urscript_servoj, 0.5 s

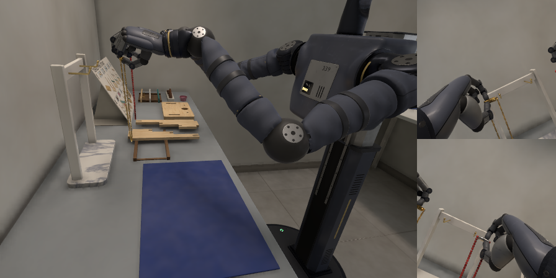R joints 53 48 -30 104 34 -49 42, 688 -259 1158, 67 26 -70, 73 -4 68, 0, tips 18 36 106, 19 54 108, 6 45 63, -10 43 56, -22 42 51. L joints 65 6 -47 88 5 -61 55, 708 -60 1159, 63 -33 -70, -73 4 -68, 0, tips 18 -35 107, 20 -54 108, 7 -45 63, -10 -44 55, -22 -42 50. Torso joints 679. Base. Camera 669 623 1249, -29 -86 -42, -96 28 8
servoj([0.9216, 0.8354, -0.5230, 1.8126, 0.6015, -0.8511, 0.7402]) # right
rq_move(255) # right
set_thumb([0.018, 0.036, 0.106]) # right
set_index([0.019, 0.054, 0.108]) # right
set_middle([0.006, 0.045, 0.063]) # right
set_ring([-0.010, 0.043, 0.056]) # right
set_little([-0.022, 0.042, 0.051]) # right
servoj([1.1416, 0.1081, -0.8278, 1.5357, 0.0843, -1.0577, 0.9542]) # left
rq_move(255) # left
set_thumb([0.018, -0.035, 0.107]) # left
set_index([0.020, -0.054, 0.108]) # left
set_middle([0.007, -0.045, 0.063]) # left
set_ring([-0.010, -0.044, 0.055]) # left
set_little([-0.022, -0.042, 0.050]) # left
set_torso([0.679])
set_base([0.000, 0.000, 0.0000])

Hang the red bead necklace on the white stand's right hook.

servoj([1.0687, 0.6843, -0.6149, 1.5330, 0.6414, -0.7638, 0.6018]) # right
rq_move(254) # right
set_thumb([0.019, 0.041, 0.104]) # right
set_index([0.020, 0.048, 0.105]) # right
set_ring([-0.010, 0.042, 0.056]) # right
servoj([1.2493, -0.0314, -0.8449, 1.1807, 0.0552, -0.8932, 0.9666]) # left
set_thumb([0.019, -0.044, 0.103]) # left
set_index([0.021, -0.045, 0.102]) # left
set_middle([0.007, -0.045, 0.062]) # left
set_little([-0.021, -0.042, 0.050]) # left
set_base([0.000, 0.000, 0.0001])
